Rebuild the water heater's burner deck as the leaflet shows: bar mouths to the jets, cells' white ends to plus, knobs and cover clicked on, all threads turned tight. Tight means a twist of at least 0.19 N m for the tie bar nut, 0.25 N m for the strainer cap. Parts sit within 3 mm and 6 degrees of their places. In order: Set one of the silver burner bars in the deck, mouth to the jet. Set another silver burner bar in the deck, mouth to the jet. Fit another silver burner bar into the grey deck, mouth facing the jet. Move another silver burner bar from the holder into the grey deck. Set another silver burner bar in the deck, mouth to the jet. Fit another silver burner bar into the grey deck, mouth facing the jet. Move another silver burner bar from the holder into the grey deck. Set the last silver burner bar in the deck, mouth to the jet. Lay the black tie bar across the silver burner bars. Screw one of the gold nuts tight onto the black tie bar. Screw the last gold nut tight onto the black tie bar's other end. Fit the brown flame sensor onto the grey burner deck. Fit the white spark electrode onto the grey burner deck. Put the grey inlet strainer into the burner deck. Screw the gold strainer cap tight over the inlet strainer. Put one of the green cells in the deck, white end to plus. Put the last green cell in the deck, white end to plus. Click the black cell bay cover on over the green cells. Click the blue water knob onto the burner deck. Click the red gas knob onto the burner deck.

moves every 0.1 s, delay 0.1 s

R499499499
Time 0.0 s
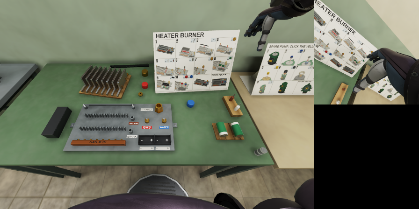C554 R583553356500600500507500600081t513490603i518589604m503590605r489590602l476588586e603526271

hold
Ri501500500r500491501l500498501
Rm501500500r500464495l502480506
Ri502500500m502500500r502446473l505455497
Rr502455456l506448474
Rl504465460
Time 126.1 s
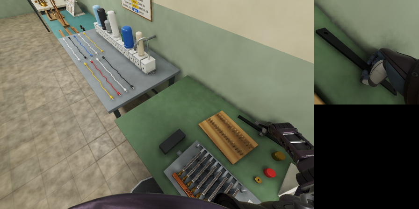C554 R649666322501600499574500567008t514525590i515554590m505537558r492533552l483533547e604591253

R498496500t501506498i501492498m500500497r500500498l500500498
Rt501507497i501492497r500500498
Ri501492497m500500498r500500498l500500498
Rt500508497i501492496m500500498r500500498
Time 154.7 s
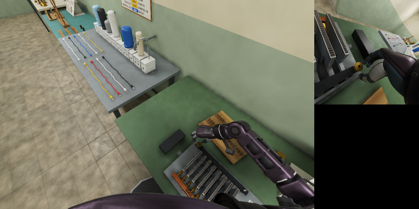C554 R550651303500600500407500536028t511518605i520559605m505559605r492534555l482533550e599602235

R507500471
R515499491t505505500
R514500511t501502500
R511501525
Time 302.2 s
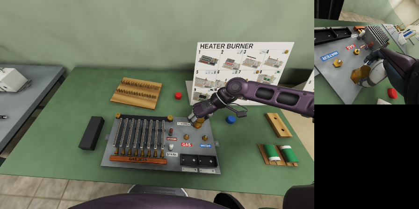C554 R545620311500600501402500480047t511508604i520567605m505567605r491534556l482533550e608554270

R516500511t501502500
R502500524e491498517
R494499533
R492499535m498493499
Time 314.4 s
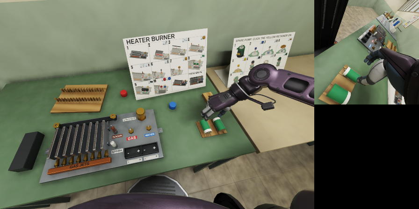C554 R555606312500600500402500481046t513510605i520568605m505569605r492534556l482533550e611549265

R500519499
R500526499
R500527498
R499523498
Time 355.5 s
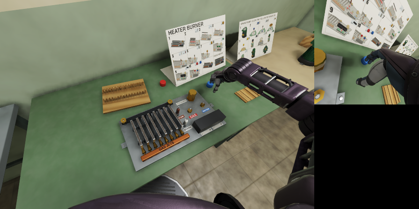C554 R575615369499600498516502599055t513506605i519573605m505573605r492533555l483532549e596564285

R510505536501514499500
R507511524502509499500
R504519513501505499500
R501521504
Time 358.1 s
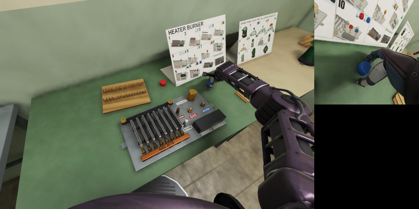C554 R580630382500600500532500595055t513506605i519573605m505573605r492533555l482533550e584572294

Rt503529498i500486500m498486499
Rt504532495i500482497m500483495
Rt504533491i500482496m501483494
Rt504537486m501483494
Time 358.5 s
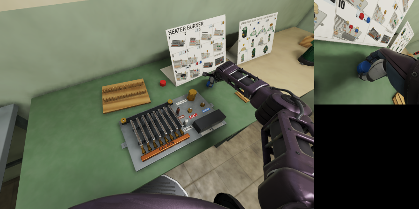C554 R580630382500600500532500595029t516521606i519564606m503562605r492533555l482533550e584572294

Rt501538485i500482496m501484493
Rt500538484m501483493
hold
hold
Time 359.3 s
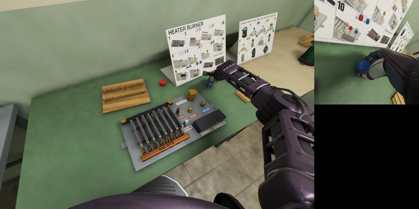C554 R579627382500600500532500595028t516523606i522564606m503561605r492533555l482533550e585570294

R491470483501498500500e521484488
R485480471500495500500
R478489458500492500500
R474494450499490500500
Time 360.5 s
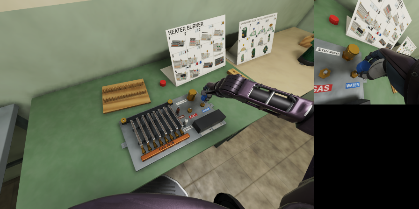C554 R559617343500600501508499600028t516523606i522564606m503561605r492533555l482533550e606565272

R499506499
hold
R499500499
hold
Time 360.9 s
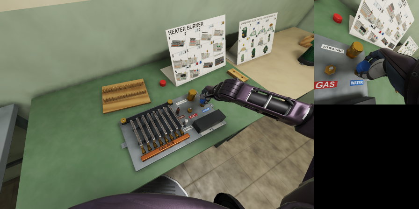C554 R559619343500600500507500600028t516523606i522564606m503561605r492533555l482533550e606566272

hold
R500500499498500501500
R501502498496499503500
R502503498495499503500
R502504499
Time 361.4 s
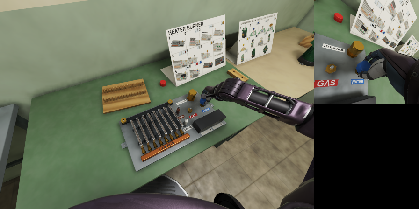C554 R559620342497600496507504600028t516523606i522564606m503561605r492533555l482533550e606565272

R501504500
R499504500
R499504499
R499505499
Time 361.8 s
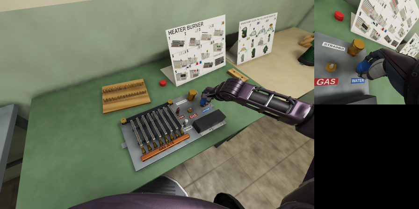C554 R560622342497600495507505600028t516523606i522564606m503561605r492533555l482533550e606566272

R499506499
R499506499
R499505499
R499503499
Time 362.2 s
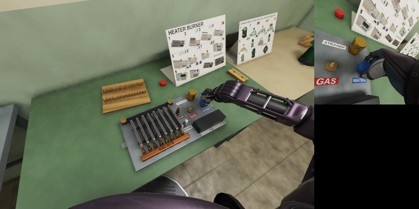C554 R560624342497600495506505600028t516523606i522564606m503561605r492533555l482533550e606567272

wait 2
R499502499
R499504499
R499506499
R499509499
R499511499
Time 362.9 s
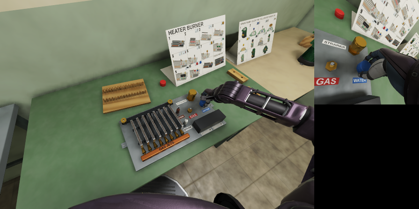C554 R560624343497600496507504600027t516523606i522564606m503561605r492533555l482533550e606567272

R499513499
R499513499
hold
hold
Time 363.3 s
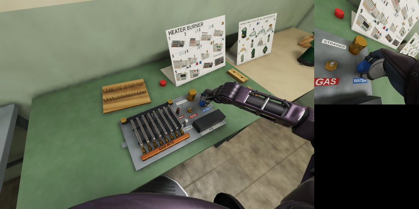C554 R560625343497600497507503600027t515523606i522563606m503561604r492533555l482533550e606568273

Rt501524493i498489498m501489497
Rt500504499i500498500m500498500
Rt500498500i500502500m500502500
Rt501496500i500503500m500504500
Rt501489499i499507499m500508500
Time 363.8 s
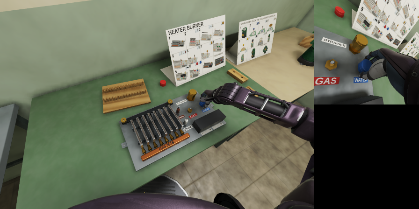C554 R560627342497600495507505600030t514522606i523565606m503562604r492533555l482533550e605569272

Rt500483498i499512499m501514501
Rt499487498i498509499m502509501
Rt498494499i498501500m502501501
Ri499496500
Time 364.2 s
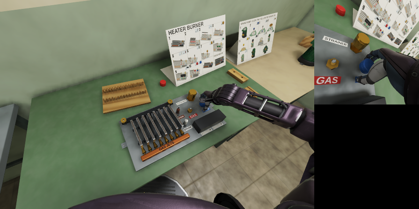C554 R560628342497600495507505600056t514507605i521576605m504574605r492533555l482533550e605569272

Rt499501500m501497500
Ri500497500
hold
R499497500
R499491500
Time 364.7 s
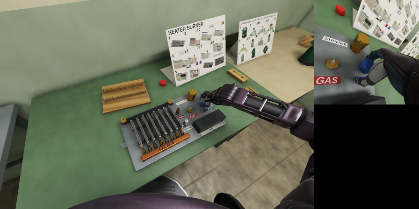C554 R560628342497600495507505600051t513507604i520571605m505570605r492533555l482533550e605569272

R499482500
R498470499
R495464502e502483503
R488466509
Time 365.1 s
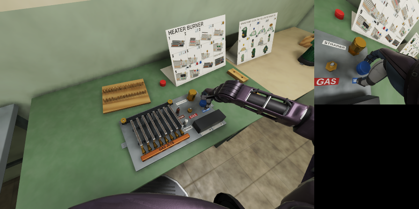C554 R560620342497600495507505600051t513507604i520571605m505570605r492533555l482533550e606565272

R477476518
R465488528501500499500
R456496535
R452499539
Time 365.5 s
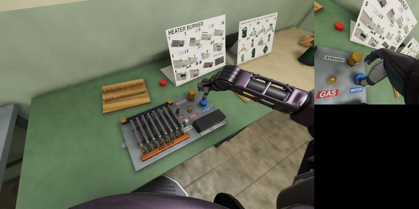C554 R550612350497600496507504600051t513507604i520570605m505570605r492533555l482533550e597564284

R451499539502500499500
R451499539e452501538
R450500539502500499500e448501535
R451500539502500499500e446498531
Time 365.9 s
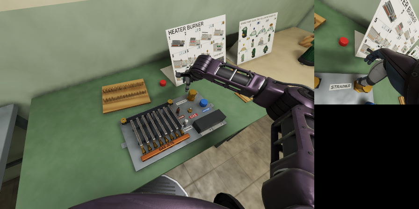C554 R532612365498600497507503600051t513507604i520570605m505570605r492533555l482533550e579565299

R453500538503500499500
R456499535
R462503530502500499500
R471511522
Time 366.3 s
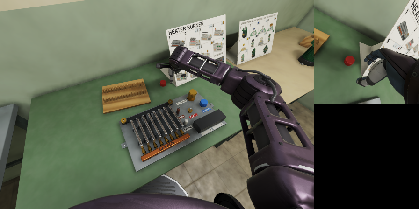C554 R515612379499600498506502600051t513507604i520570605m505570605r492533555l482533550e559564307

R481520515
R491526507
R497526502
R500520500
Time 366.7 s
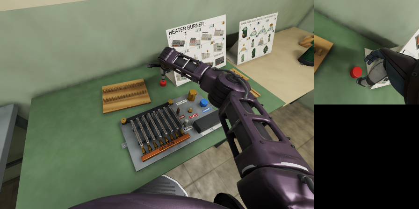C554 R509619385500600499506501600051t513507604i520570605m505570605r492533555l482533550e549569308

R500512499
R500505499
hold
hold
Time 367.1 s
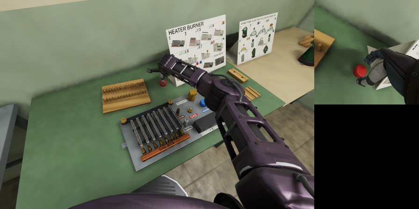C554 R509624385500600499506501600051t513507604i520570605m505570605r492533555l482533550e549570308

hold
R499503499501500500500
R499507499
R500512499
R500514500
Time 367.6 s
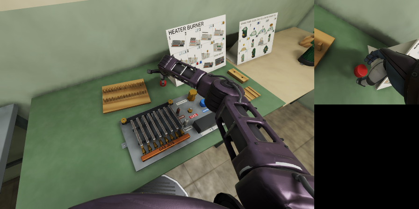C554 R509625385500600500506500600051t513507604i520570605m505570605r492533555l482533550e548572308

R500512500501501500500
R499508499
R499504499
R499501499
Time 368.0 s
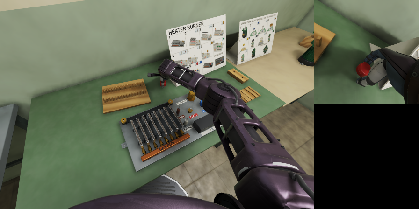C554 R509630385500600501507499600051t513507604i520570605m505570605r492533555l482533550e548574307

hold
hold
Rt501513500i497488500m498487500
Rt502525500i499492502m497490502
Rt504532496i499482497m499483495
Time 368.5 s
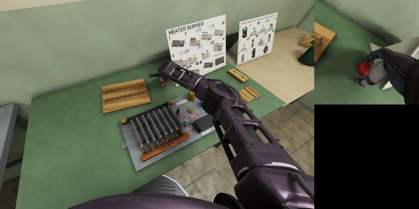C554 R509630385500600501507499600040t513513605i519565605m504565605r492533555l482533550e547574307

Rt504532492i500482495m500483493
Rt504537485i499482496m501483494
Rt502538485m501486496
Rt502538485m501488497
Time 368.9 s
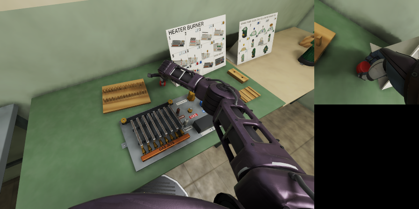C554 R509630385500600501507499600028t516522606i520564606m503560605r492533555l482533550e547574307

Rt502535486i498480496
Rm501486495
hold
hold
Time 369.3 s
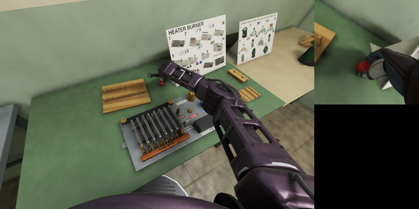C554 R509630385500600501507499600027t516524606i521565606m502561606r492533555l482533550e547574307

R499493499
R499485499
R500470499e508482505
R500461498
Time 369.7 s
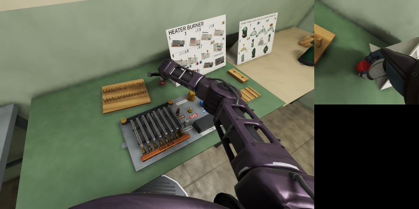C554 R509627385500600501507499600027t516524606i521565607m502561606r492533555l482533550e549571308

R504459493
R508466484
R518479471
R525490458
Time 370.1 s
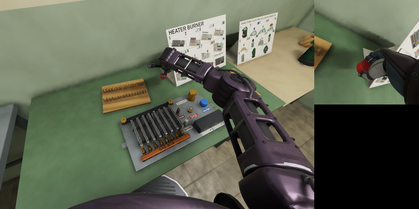C554 R512613382500600501507499600027t516524606i521565607m502561606r492533555l482533550e559565307

R531497450e556494481
R532499447e555484478
R533500445e550477477
R533501445e548476473
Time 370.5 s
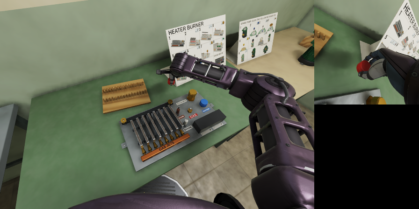C554 R523611364500600502507498600027t516524606i521565607m502561606r492533555l482533550e580560299

R533501445e544483470
R532500447
R529501451
R524504459
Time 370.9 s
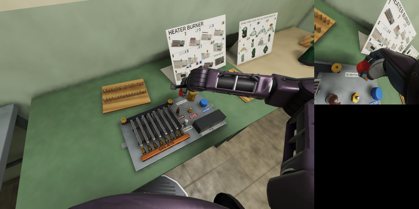C554 R535611344500600502507498600027t516524606i521565607m502561606r492533555l482533550e596556287

R516512471499499499500
R509519483
R503519493
R501514497499500500500
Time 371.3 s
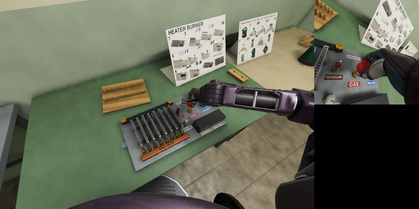C554 R541616334500600501507499600027t516524606i521565607m502561606r492533555l482533550e600559282

R500507499
hold
hold
hold
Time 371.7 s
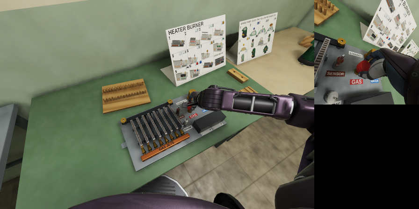C554 R541619333500600501507499600027t516524606i521565607m502561606r492533555l482533550e600560281

R499501499501500500500
R500503498503500501500
R500505497504500502500
R501505498
R500504500
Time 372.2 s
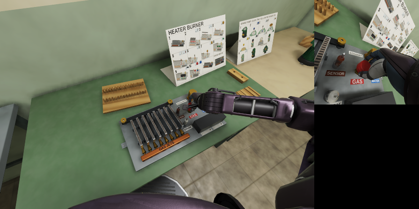C554 R542620333498600504507496600027t516524606i521565607m502561606r492533555l482533550e601562280

R500504501
R499504500
R499505499e499500501
R499506499
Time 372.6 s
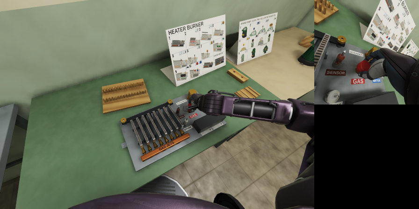C554 R542622333498600504507496600027t516524606i521565607m502561606r492533555l482533550e601562280

R499506499
R499505499
R499503499
hold
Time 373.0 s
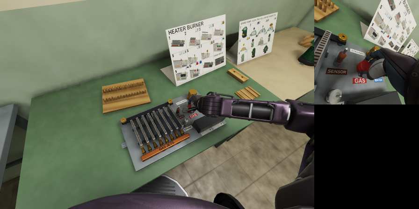C554 R542624333498600505507495600027t516524606i521566607m502561606r492533555l482533550e601563280

hold
R499503500
R499505500
R499507499
R499510499
R499512500
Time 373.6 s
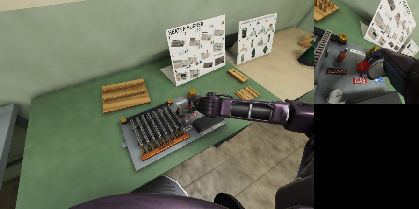C554 R542624334498600505507495600027t515524606i521566607m502561606r492533555l482533550e601563280

R499513500
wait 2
Rt502532487i497480496m501487496
Rt501516496i499490499m501493499
Rt500499500i500501500m500500501
